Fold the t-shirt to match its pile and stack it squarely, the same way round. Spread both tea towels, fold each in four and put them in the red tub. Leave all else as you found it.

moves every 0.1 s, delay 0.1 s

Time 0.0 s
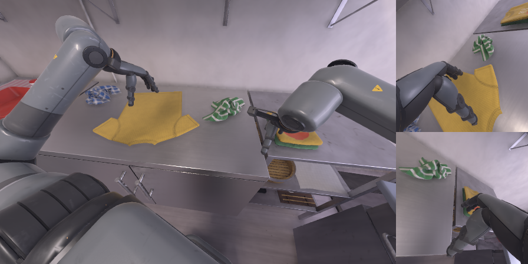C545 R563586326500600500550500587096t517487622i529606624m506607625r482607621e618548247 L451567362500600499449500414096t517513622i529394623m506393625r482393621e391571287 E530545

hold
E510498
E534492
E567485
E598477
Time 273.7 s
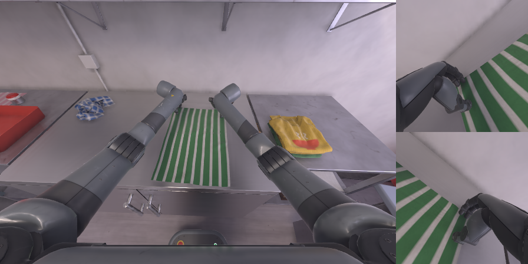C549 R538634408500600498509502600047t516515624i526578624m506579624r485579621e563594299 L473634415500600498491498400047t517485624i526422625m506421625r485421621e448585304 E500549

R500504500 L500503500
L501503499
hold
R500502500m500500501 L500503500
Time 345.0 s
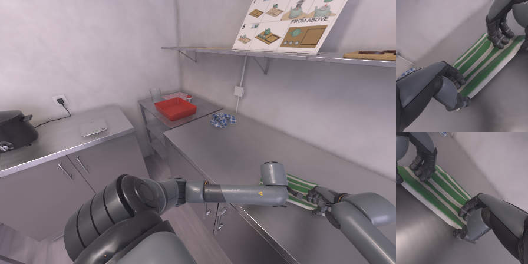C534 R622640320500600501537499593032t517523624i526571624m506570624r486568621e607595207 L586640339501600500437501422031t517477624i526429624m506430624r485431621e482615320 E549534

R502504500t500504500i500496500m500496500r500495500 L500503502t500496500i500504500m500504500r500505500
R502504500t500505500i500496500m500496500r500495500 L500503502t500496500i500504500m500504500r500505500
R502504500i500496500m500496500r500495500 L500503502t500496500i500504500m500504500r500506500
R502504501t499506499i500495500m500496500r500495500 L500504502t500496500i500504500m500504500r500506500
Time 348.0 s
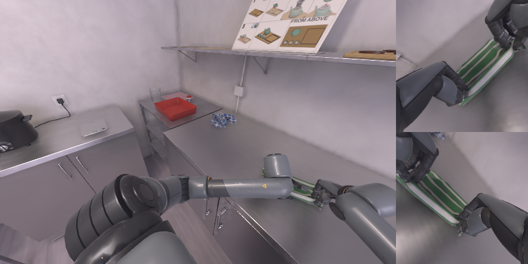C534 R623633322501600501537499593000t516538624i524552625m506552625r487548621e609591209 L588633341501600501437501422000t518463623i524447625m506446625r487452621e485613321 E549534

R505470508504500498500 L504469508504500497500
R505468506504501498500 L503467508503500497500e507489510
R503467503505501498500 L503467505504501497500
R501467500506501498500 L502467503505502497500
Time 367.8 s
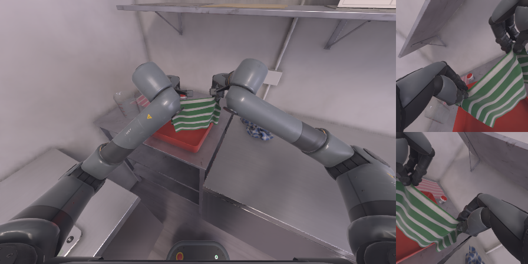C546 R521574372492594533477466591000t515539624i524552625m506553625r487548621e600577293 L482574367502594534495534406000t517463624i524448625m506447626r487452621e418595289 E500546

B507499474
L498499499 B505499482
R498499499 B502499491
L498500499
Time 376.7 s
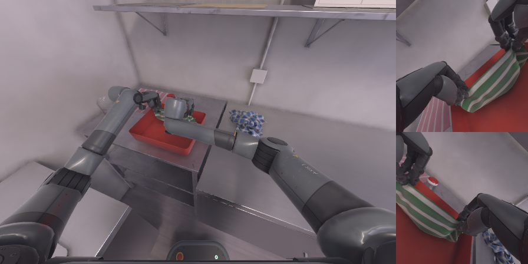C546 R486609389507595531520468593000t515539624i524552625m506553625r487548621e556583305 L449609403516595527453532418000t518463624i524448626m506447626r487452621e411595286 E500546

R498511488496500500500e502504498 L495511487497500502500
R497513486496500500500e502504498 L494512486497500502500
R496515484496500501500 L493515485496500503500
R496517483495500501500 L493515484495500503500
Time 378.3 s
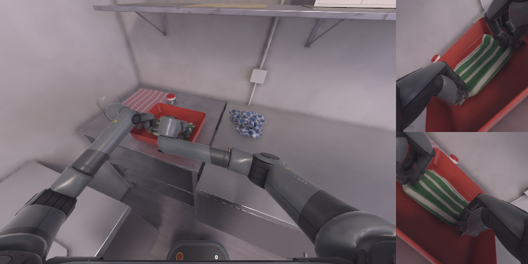C546 R479631368501600507522493597000t515539624i524552625m506553625r487548621e554594299 L441631381504600506450507414000t518463624i524448625m506448625r487452621e404600273 E500546

R503502500
hold
hold
R502501500499500500500 L499502500499500501500
Rt505524489i499488494m500496497r499506501 Lt502475489i499514494m500505496r499494501
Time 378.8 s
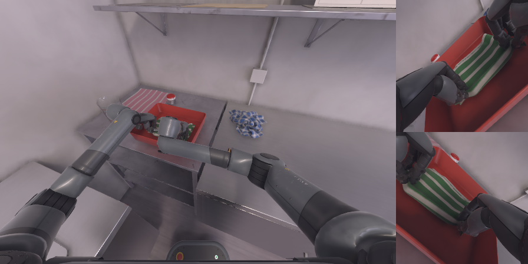C546 R478632368501600506522494597000t515539624i524552625m506553625r487548621e554594299 L441632381504600505450506413000t518463624i524448625m506448625r487452621e404600273 E500546

R503502500499500500500t502500498i501510501m500511500r499514501 Lt500498497i501495499m500489499r499486501
R503502500t501480500i502521500m500518500r498523501e503497502 L500501500499500501500t499517500i502479500m500480500r498475502
R502501500499500500500t501475501m500522500r498525500 L500501500t499523501i502479500m500482500r498475501
R501500501t500477501i502517499m500515500r499516499 L501501500t499523501i502481499m500485500r499485499
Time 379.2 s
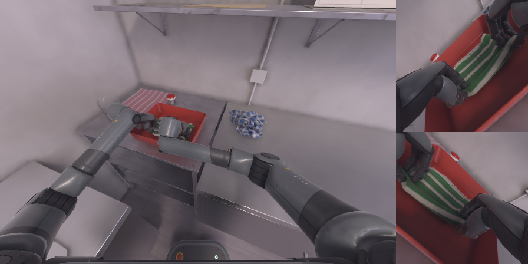C546 R479632368502600505522494597008t517537622i525561625m506562625r486561622e554594299 L441632381503600504450505413007t517463622i525442625m506438625r486439622e404600274 E500546

R501500500499500501500t500491500i501508499 L501501500499500501500t500510500r499494498
R501500500 Lt500502500i500497499
R500500500499500500500 Lm500499500
R500500501
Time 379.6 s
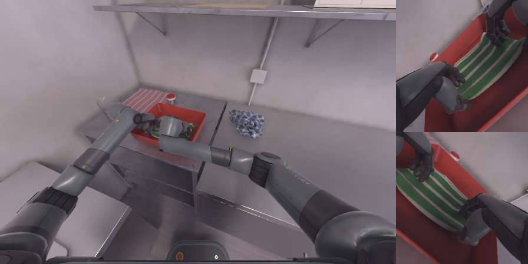C546 R479632368501600504522496597044t517516624i526577624m506576625r485577621e555593299 L441632381502600503450504413044t517484624i526423624m506423625r485424621e404600274 E500546

R500499501 L501499501
R501497501 L501497501
R501491501 L501491501
R501486501 L501485502
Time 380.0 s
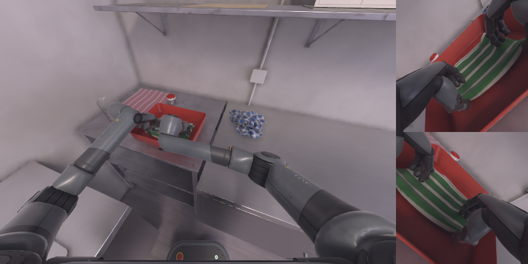C546 R479631368501600504522496597044t517517624i526577624m506577625r485577621e554593300 L441632382502600503450504413043t517483624i526423624m506423625r485424621e405600275 E500546

R500482501501500500500 L501481502501500499500
R501480502 L500480502
R501478502502500500500 L500479502501500499500
R502477502502500499500 L502477503502500499500
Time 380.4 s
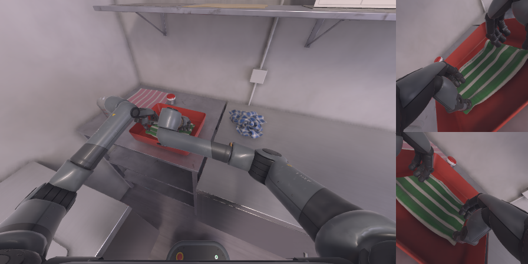C546 R480623369501600505522495597044t517517624i526577624m506577625r485577621e554591301 L442623383503600504450505413043t517483624i526423624m506423625r485424621e404598276 E500546

R503475503502500499500 L503474503502500499500
R503472503502500500500 L504472503502500499500
R504470503502500500500e503487507 L504470503502500499500
R504471503502500499500 L504470503502500499500
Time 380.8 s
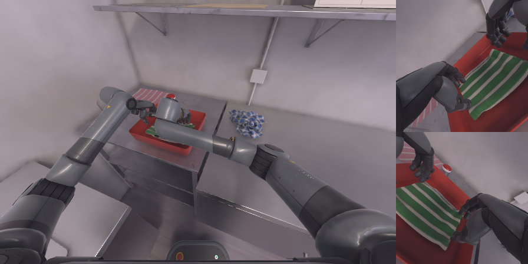C546 R481612370501600508522492597044t517517624i526577624m506577625r485577621e555588303 L443612384504600507450508414043t517483624i526423624m506423625r485424621e403595278 E500546

R502481502 L502481502
hold
L500500500
hold
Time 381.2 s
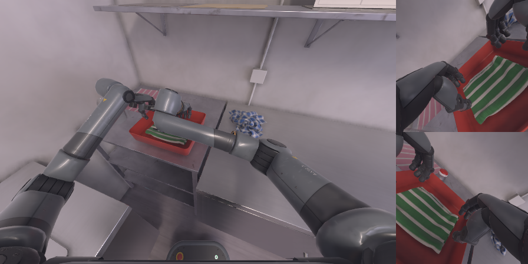C546 R482605371502599510522490597044t517517624i526577624m506577625r485577621e555584305 L444605385505600509450510414043t517483624i526423624m506423625r485424621e403592281 E500546

R502500500 Lr500499500
R510500501500498500500 L502500499500498500500
R519500504500496500500t500499500m500501500r500501500 L504500498500496500500t500501500i500499500m500499500r500499500
R527500506500495500500 L506500498500495500500
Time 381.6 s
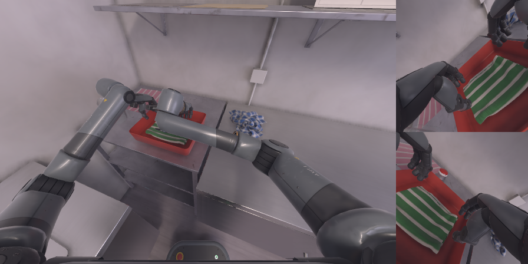C546 R485605372502599510520490597044t517517624i526577624m506577625r485577621e557585305 L444606384505600509452510413043t517483624i526423624m506423625r485423621e403593281 E500546

R532500507500494500500i500501500m500501500r500501500 L506500498500495500500r500499500
R537500508500494500500m500501500r500501500 L506500498500494500500m500499500
R539500509500493500500t500499500i500502500m500502500r500502500 L507499497500493500500t500501500i500499500m500498500r500498500
R540500509500493500500e537499491 L508500497500493500500
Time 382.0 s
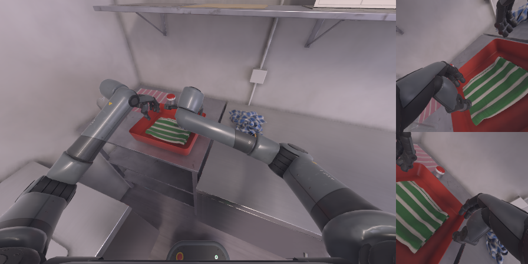C546 R499606375501599510511490599045t517516624i526577624m506578625r485578621e570587302 L446605384504600509460510409045t517484624i526423624m506422625r485422621e404594280 E500546

R541500509500493500500t500498500 L508500497500492500500t500502500i500498500
R542500510500492500500 L508500497500492500500r500499500
R540500509499492500500i500501500m500501500r500501500 L507500497500493500500t500502500m500499500r500499500
R537500508499494500500t500499500 L506500497500494500500
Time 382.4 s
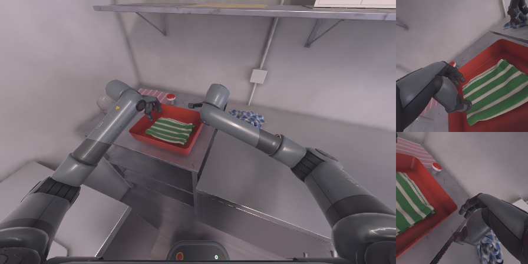C546 R517605379500599510499490599048t517514624i526579624m506579625r485579621e585586298 L450605382503600509471510405048t516486624i526421624m506421625r485421621e405596280 E500546

R533500507500494501500t500499500i500502500m500501500r500501500 L506500497500494500500i500499500m500499500r500499500
R528500506500495500500 L505500498500495500500
R523499505500496500500 L504500499500496500500
R512500503 L502500499
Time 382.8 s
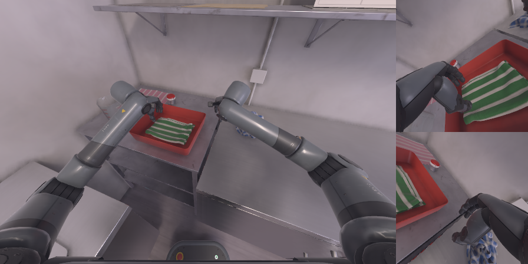C546 R530605382499600510491490599051t517514624i527580624m506580625r484580621e595585293 L452605381502600509479510403050t516487624i527420624m506420625r484420621e407597280 E500546

R503500501
R500500500
hold
hold
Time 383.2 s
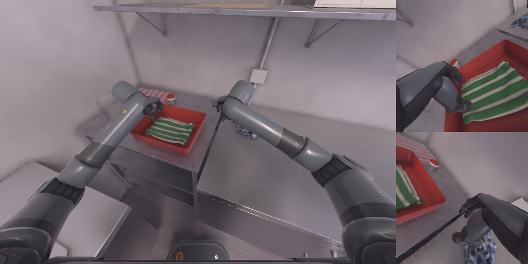C546 R532605383499600510490490599051t517513624i527581624m506580625r484580621e597585291 L452605381502600509480510402050t516487624i527420624m506420625r484420621e408597280 E500546

hold
R500500500 B500500496
B500500485
B500500469
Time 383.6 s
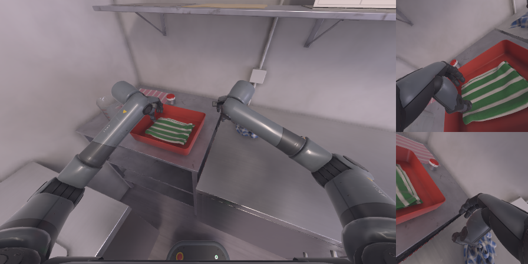C546 R532605383499600510490490599051t517513624i527581624m506580625r484580621e597585292 L452606381502600509480510402050t516487624i527420624m506420625r484420621e407597280 E500546

R502500500 L502499500 B500500453
R504500500 L504499500 B500500441
L504499500 B500500433
R501500499 B500500429
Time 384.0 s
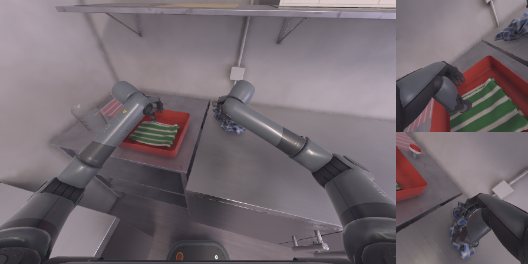C546 R533605383499600510490490599051t517513624i527581624m506580625r484580621e595585294 L453605381502600509480510402050t516487624i527420624m506420625r484420621e406597278 E500546

L500500500 B500500430
R500499499 B500500434
B500500441
B500500452
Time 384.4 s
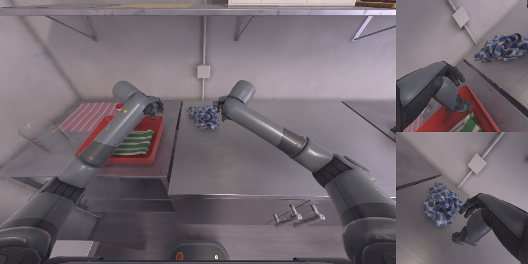C546 R533605383499600510490490599051t517513624i527581624m506580625r484580621e597585291 L453606381502600509480510402050t516487624i527420624m506420625r484420621e408597280 E500546

R499500500 B500500467
R497500500 L498500499 B500500483
L497500499
R497499500 L496500499
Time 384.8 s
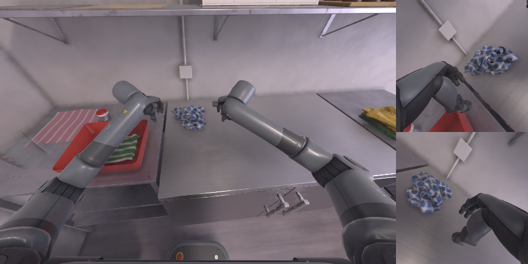C546 R532605383498600510490490599051t517513624i527581624m506580625r484580621e597585291 L453605381502600509480510402050t516487624i527420624m506420625r484420621e407597280 E500546

hold
hold
hold
hold
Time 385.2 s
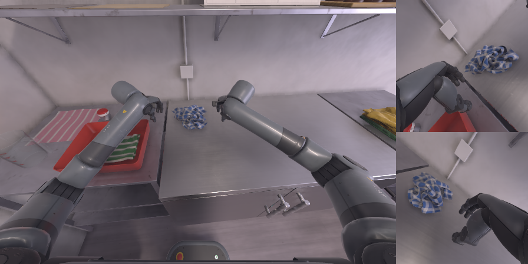C546 R532605383499600510490490599051t517513624i527581624m506580625r484580621e597585291 L452605381502600509480510402050t516487624i527420624m506420625r484420621e407597280 E500546

hold
R494501509503501500500t500498500i500502501m500502500r500503500 L503501500
R489503518506502500500t500497500m500503500 L507502500500499500500
R486505525507503500500t500495500i500504500m500505500r500505500 L509503501
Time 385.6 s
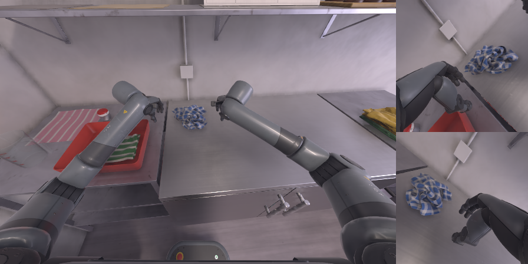C546 R531606386499599513491487599053t516513624i527582625m506581625r484582621e596585292 L453606381502600509480510402050t516487624i527420624m506420625r484420621e408598280 E500546

R485506528509504500500t500498500i500501500m500502500r500502500 L510503501500499500500
R484508528510504500500t500494500i501506500m500506500r499506500 L512503501500498500500
R483509528511504500500t500498500i500502500m500502500r500502500 L513503500500498500500
R484511526513504500500t500493500i501507500m500507500r499507500 L514504500500498500500
